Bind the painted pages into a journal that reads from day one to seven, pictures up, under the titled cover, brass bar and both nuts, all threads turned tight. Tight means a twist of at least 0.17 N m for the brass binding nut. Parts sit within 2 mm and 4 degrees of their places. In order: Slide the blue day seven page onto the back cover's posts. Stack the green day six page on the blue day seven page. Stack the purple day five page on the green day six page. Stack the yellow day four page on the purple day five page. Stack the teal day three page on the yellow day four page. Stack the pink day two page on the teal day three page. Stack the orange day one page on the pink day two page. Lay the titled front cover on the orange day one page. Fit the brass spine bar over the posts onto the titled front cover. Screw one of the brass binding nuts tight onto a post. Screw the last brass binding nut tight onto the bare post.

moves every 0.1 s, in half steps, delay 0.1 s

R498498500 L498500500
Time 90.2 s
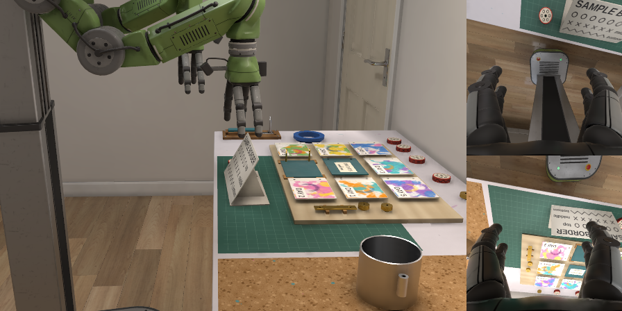C519 R507575523500600500478500597126t518426647i518574647m482574647r482426647e433535520 L472566597500600500523500403126t518574647i518426647m482426647r482574647e401525619

R512498510
R531500527e530492503
R537500551
R528498575
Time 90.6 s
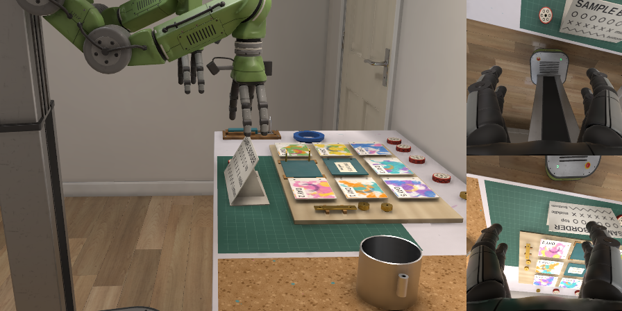C519 R512575528500600500477500597126t518426647i518574647m482574647r482426647e439534521 L472566597500600500523500403126t518574647i518426647m482426647r482574647e401525619

R503500590
R477498593
R460498581
R456498565e480498501
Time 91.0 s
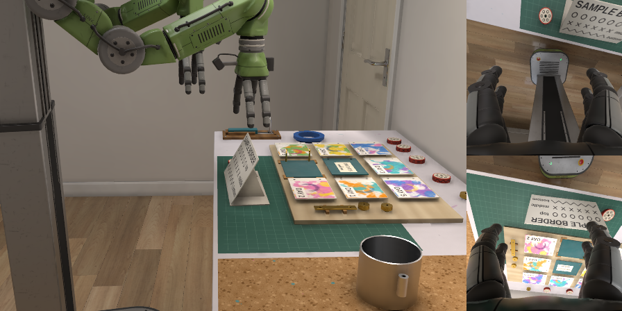C519 R511575545500600499478501597126t518426647i518574647m482574647r482426647e441534523 L472566597500600500523500403126t518574647i518426647m482426647r482574647e401525619

R469500539e484492500
R486498516
hold
hold
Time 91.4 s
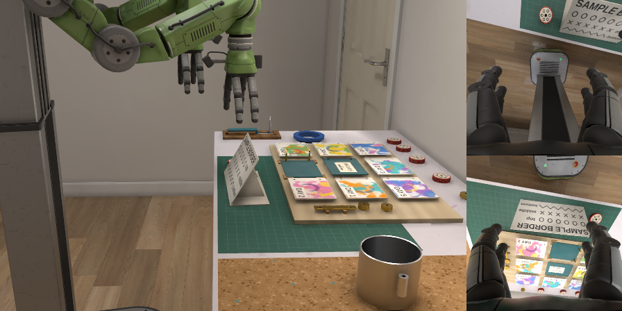C519 R506575552500600500478500597126t518426647i518574647m482574647r482426647e438534524 L472566597500600500523500403126t518574647i518426647m482426647r482574647e401525619

hold
B500500498
B500501492
B501502484
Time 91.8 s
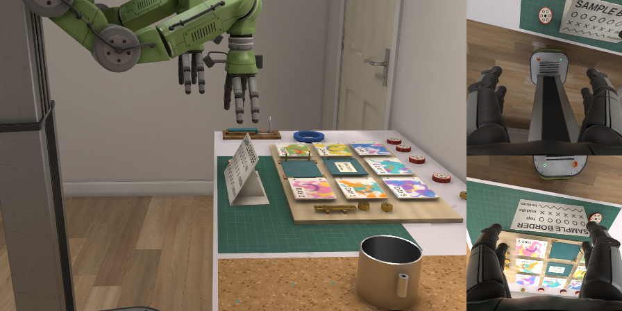C519 R506575552500600500478500598126t518426647i518574647m482574647r482426647e438534523 L472566597500600500522500403126t518574647i518426647m482426647r482574647e401525619

B501503476
B501504468
R500500500 B501505461
B502506454
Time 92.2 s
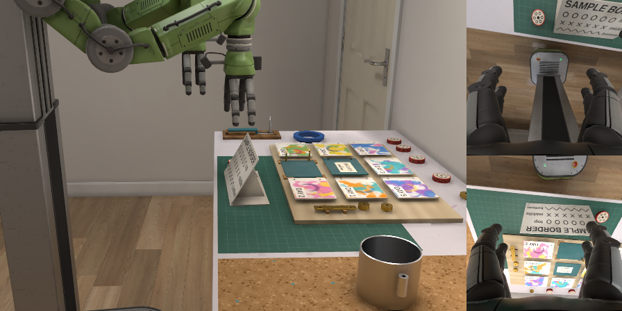C519 R504575544500600500487500599126t518426647i518574647m482574647r482426647e434534522 L475566592500600500513500401126t518574647i518426647m482426647r482574647e407525620

B502507447
B502508440
B502509435
L498498500 B503509430
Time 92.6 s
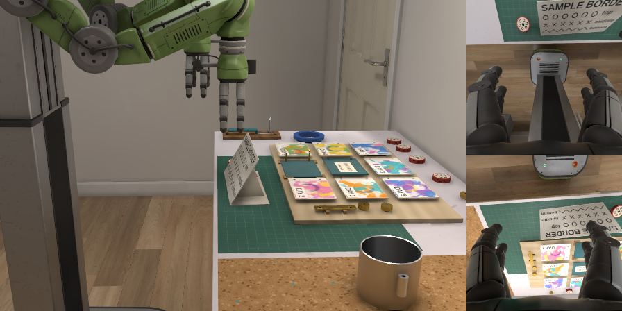C519 R501575531500600500502500600126t518426647i518574647m482574647r482426647e429534520 L478566583500600500498500400126t518574647i518426647m482426647r482574647e414525621

B503510426
B503510422
B503510420
B504511418
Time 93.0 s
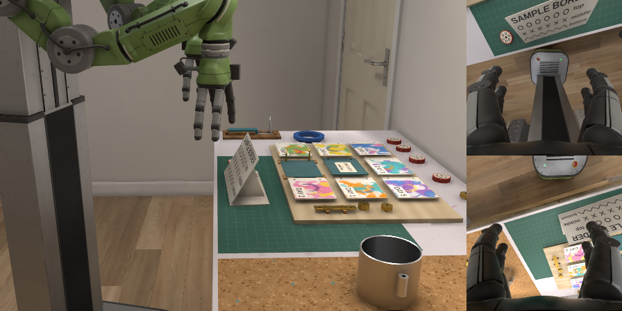C519 R490575512500600500528500596126t518426647i518574647m482574647r482426647e416534519 L481566568500600500473500404126t518574647i518426647m482426647r482574647e430525620

B504511416
B503511416
B503511416
B503511418
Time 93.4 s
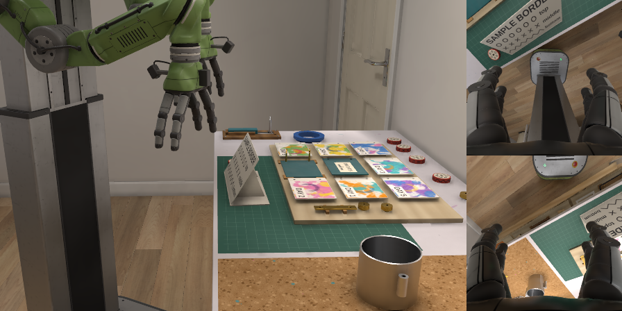C519 R477575498500600500548500588126t518426647i518574647m482574647r482426647e408534521 L481566554500600500452500412126t518574647i518426647m482426647r482574647e440525617

B503510419
B503510422
B503510425
B503509430
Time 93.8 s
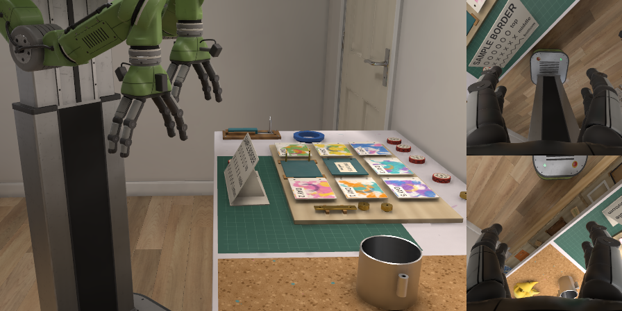C519 R459575486500600500567500574126t518426647i518574647m482574647r482426647e398534525 L477566540500600500433500426126t518574647i518426647m482426647r482574647e453525611

B503508435
B502508440
B502507446
B502506453
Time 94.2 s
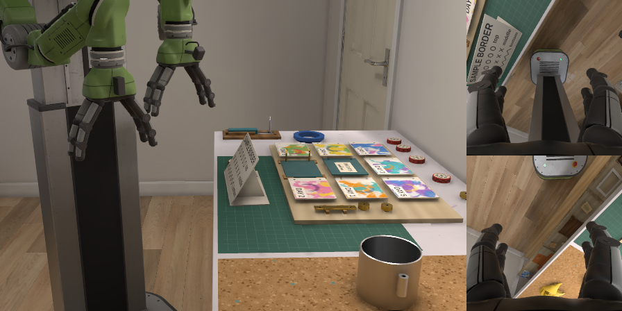C519 R442575479500600500581500558126t518426647i518574647m482574647r482426647e389534531 L470566528500600500419500442126t518574647i518426647m482426647r482574647e463525602

B502505460
B501505467
B501504474
B500502482
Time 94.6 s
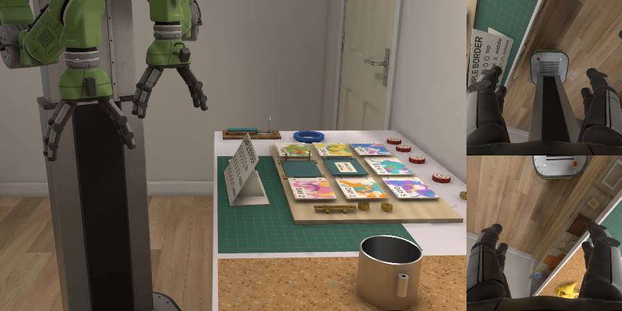C519 R433575477500600500587500549126t518426647i518574647m482574647r482426647e386534534 L467566523500600500413500451126t518574647i518426647m482426647r482574647e467525597

B500501491
hold
hold
hold
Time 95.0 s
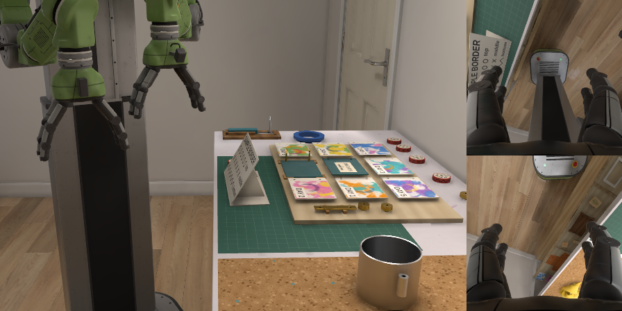C519 R432575477500600500588500548126t518426647i518574647m482574647r482426647e386534535 L466566522500600500412500452126t518574647i518426647m482426647r482574647e467525596

L519494481500482500500
L540494458500464500500
L563494444500458500500
L582496440500458500500
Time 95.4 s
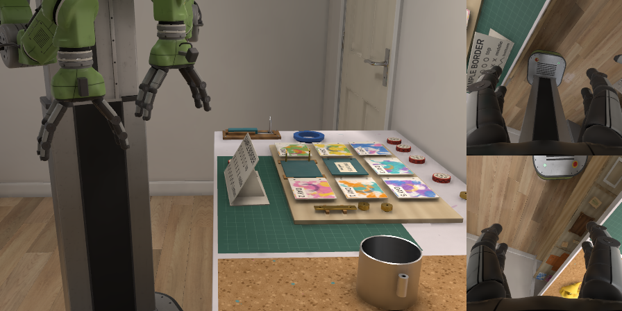C519 R432575477500600500588500548126t518426647i518574647m482574647r482426647e386534535 L474565515500600501424500435126t518574647i518426647m482426647r482574647e467525588

L600494449498458499500
L611494466499458497500
L619494489499458497500
L621492508499458497500
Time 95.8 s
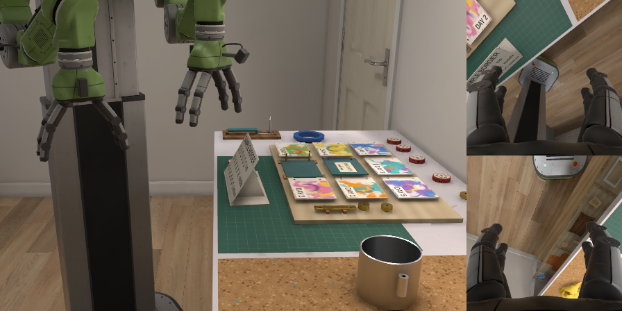C519 R432575477500600500588500548126t518426647i518574647m482574647r482426647e386534535 L497565506499600501448500414126t518574647i518426647m482426647r482574647e472524575

L619492529499458497500
L617494543499458497500
L611496555499458497500
L606496564499458497500
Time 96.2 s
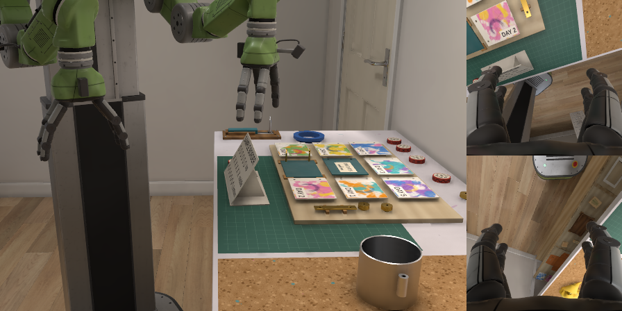C519 R432575477500600500588500548126t518426647i518574647m482574647r482426647e385534535 L519564513499600500473500404126t518574647i518426647m482426647r482574647e477523573

L599494573501458496500
L592494581501458496500
L588494588501458498500
L584496593501458498500
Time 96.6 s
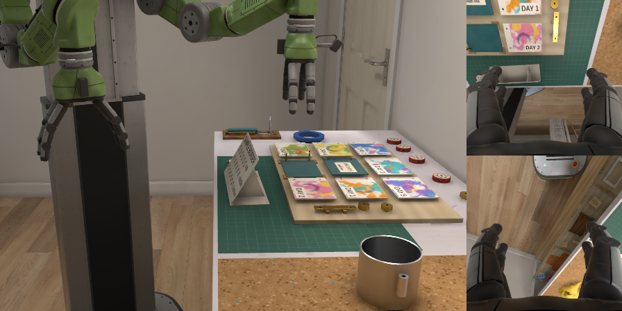C519 R432575477500600500588500548126t518426647i518574647m482574647r482426647e385534535 L542563530499600499509499400126t518574647i518426647m482426647r482574647e484523576

L577496595503458499500e526490517
L572496600503458499500
L569494603501458498500
L565494606501458498500
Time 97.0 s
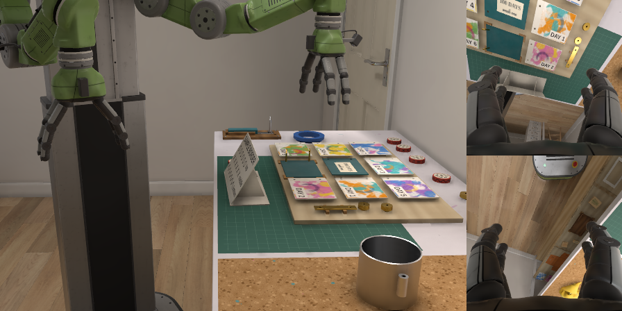C519 R432575477500600500588500548126t518426647i518574647m482574647r482426647e385534535 L559562551499600499539500408126t518574647i518426647m482426647r482574647e491521579

L561494607503458499500
L558496608503458499500
L556496610503458499500
L553494613503458497500
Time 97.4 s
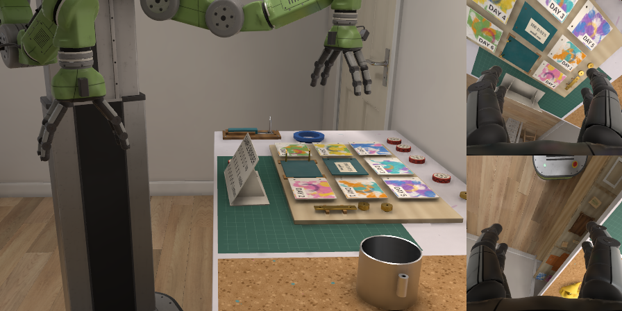C519 R432575477500600500588500548126t518426647i518574647m482574647r482426647e385534535 L571562571499600499563500422126t518574647i518426647m482426647r482574647e497520583

L550494614503458497500
L548494614501458498500
L547494613501458498500
L544496614503458499500
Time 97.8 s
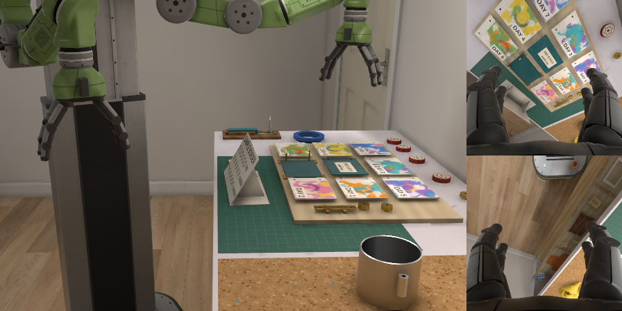C519 R432575477500600500588500548126t518426647i518574647m482574647r482426647e386534535 L582561595499600499584500446126t518574647i518426647m482426647r482574647e507519590

L542496616503458499500
L542494616501458498500
L538494606501458496500
L535494597503456497500
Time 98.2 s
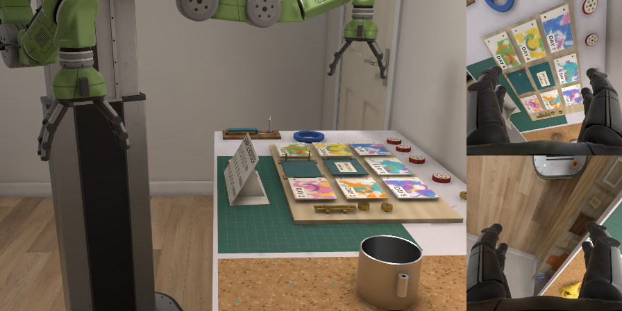C519 R432575477500600500588500548126t518426647i518574647m482574647r482426647e386534535 L593560622499600499598501478126t518574647i518426647m482426647r482574647e521514603

L526496577503458499500
L518494556501462498500
L509496530501476496500
hold
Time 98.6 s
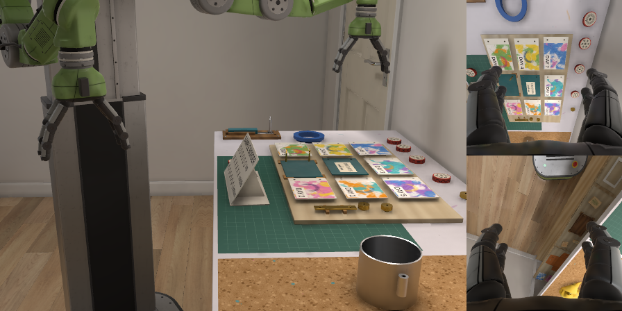C519 R432575477500600500588500548126t518426647i518574647m482574647r482426647e386534535 L598560634499600499600501503126t518574647i518426647m482426647r482574647e526511609

L496498501503498499500
hold
hold
hold
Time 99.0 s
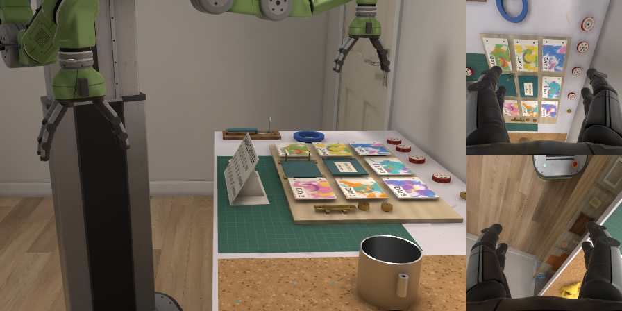C519 R432575477500600500588500548126t518426647i518574647m482574647r482426647e386534535 L598559635500600500600500505126t518574647i518426647m482426647r482574647e526512610

hold
L497500501
L496502501
hold
hold
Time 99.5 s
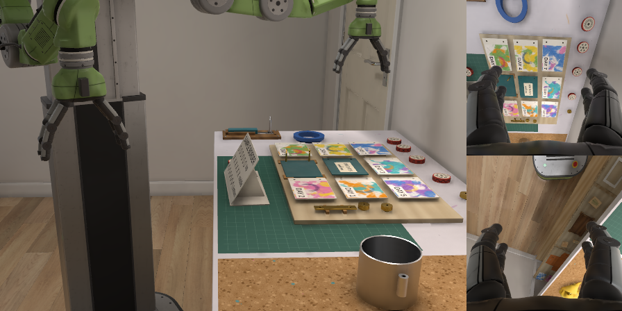C519 R432575477500600500588500548126t518426647i518574647m482574647r482426647e386534535 L598560635500600500600500505126t518574647i518426647m482426647r482574647e526512610

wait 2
R497504501 L497504501
R497514501e500516500 L497514501e502514501
R497526501e500528500 L496524501e502526501
R497538501e500536500 L496534501e500536500
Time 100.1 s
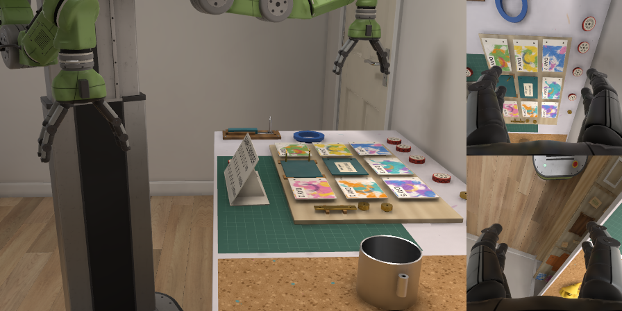C519 R432577477500600500588500548126t518426647i518574647m482574647r482426647e386537535 L598563635500600500600500505126t518574647i518426647m482426647r482574647e526515610

R498546499e500542500 L497544501e500540500
R496550499e500548500 L498550499e502546501
R496548501e500546500 L498546499e502546501
R497542501e500544500 L497540501e502544501
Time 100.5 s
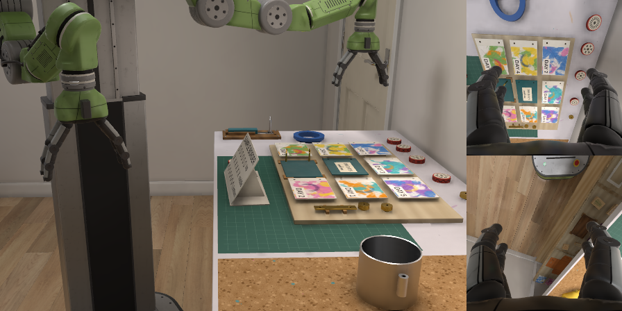C519 R432587477500600500588500548126t518426647i518574647m482574647r482426647e385547535 L598573635500600500600500505126t518574647i518426647m482426647r482574647e526525609

R497540501e500542500 L496538501e502542501
R497540501e500542500 L496540501e500542500
R497542501e500542500 L498540499e502540501
R498540499e500540500 L497538501e502540501
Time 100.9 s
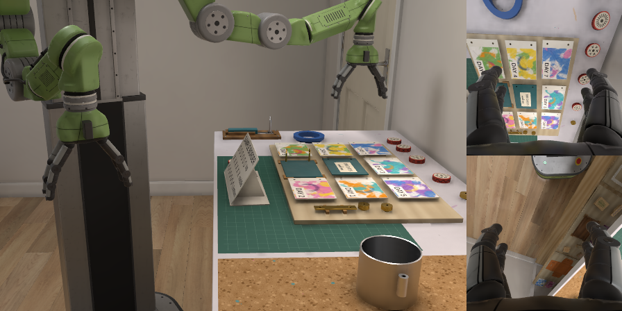C519 R432595477500600500588500548126t518426647i518574647m482574647r482426647e385554535 L598581635500600500600500505126t518574647i518426647m482426647r482574647e526532609

R498540499e500540500 L497536501e502540501
R497540501e500542500 L496538501e500540500
R497540501e500542500 L496540499e500540500
R496540501e500540500 L498538499e502540501
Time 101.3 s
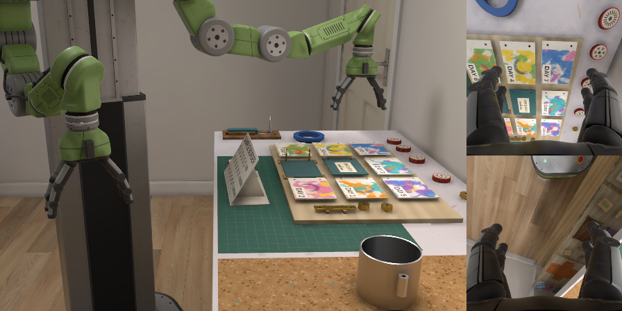C519 R432605477500600500588500548126t518426647i518574647m482574647r482426647e385565535 L598591635500600500600500505126t518574647i518426647m482426647r482574647e526543609

R496538501e500540500 L497536501e502540501
R497540501e500540500 L497538501e501540503
R498540499e500540500 L497538501e502540501
R498540499e500540500 L497538501e502540501
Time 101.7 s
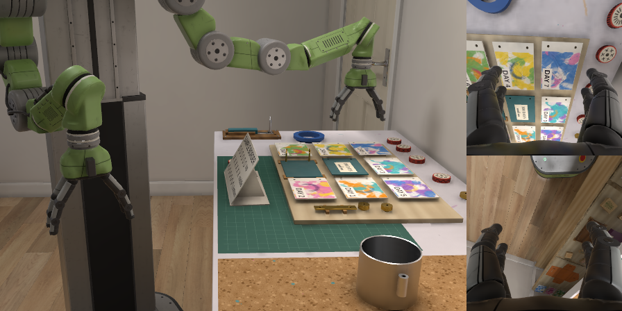C519 R432614477500600500588500548126t518426647i518574647m482574647r482426647e385573535 L598600635500600500600500505126t518574647i518426647m482426647r482574647e526551610

R498532499e501536498 L497532501e502538501
R497524501e503532499 L496524499e501532503
R497512501e500518500 L498510499e501518503
L497502501
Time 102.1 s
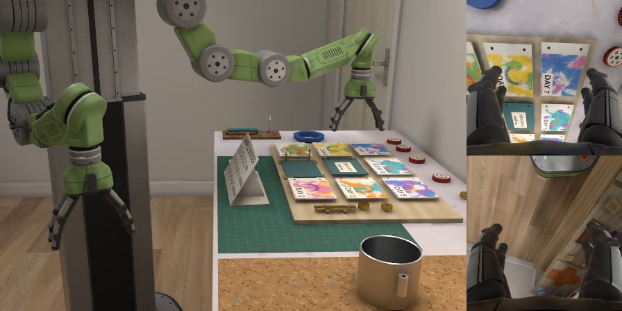C519 R432620477500600500588500548126t518426647i518574647m482574647r482426647e385579535 L598606635500600500600500505126t518574647i518426647m482426647r482574647e526557610

hold
hold
hold
hold
B501497500
